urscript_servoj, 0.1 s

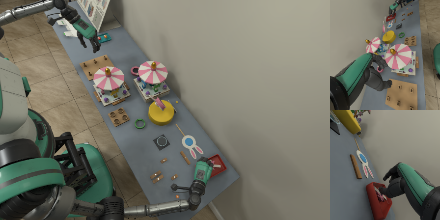R joints 39 30 7 53 95 -55 -105, 677 -405 48, 68 12 -72, 48 67 57, 12, tips 15 28 125, 15 66 126, 7 43 74, -10 40 66, -21 40 59. L joints 102 93 -79 107 117 -75 -39, 431 370 253, -1 1 -100, -59 80 1, 44, tips 15 -17 124, 23 -76 125, 7 -77 125, -10 -40 66, -22 -39 59. Torso joints 228. Base. Camera 291 -420 950, 36 36 -86, 84 -53 13
servoj([0.6814, 0.5271, 0.1242, 0.9179, 1.6560, -0.9571, -1.8270]) # right
rq_move(224) # right
set_thumb([0.015, 0.028, 0.125]) # right
set_index([0.015, 0.066, 0.126]) # right
set_middle([0.007, 0.043, 0.074]) # right
set_ring([-0.010, 0.040, 0.066]) # right
set_little([-0.021, 0.040, 0.059]) # right
servoj([1.7729, 1.6185, -1.3840, 1.8700, 2.0341, -1.3037, -0.6820]) # left
rq_move(138) # left
set_thumb([0.015, -0.017, 0.124]) # left
set_index([0.023, -0.076, 0.125]) # left
set_middle([0.007, -0.077, 0.125]) # left
set_ring([-0.010, -0.040, 0.066]) # left
set_little([-0.022, -0.039, 0.059]) # left
set_torso([0.228])
set_base([0.000, 0.000, 0.0000])

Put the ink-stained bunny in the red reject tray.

servoj([0.6392, 0.5473, 0.1256, 1.0205, 1.6390, -0.9493, -1.7423]) # right
rq_move(222) # right
set_middle([0.006, 0.044, 0.074]) # right
set_ring([-0.010, 0.040, 0.065]) # right
rq_move(137) # left
set_thumb([0.014, -0.018, 0.124]) # left
set_little([-0.021, -0.039, 0.059]) # left
set_base([0.000, 0.000, -0.0002])
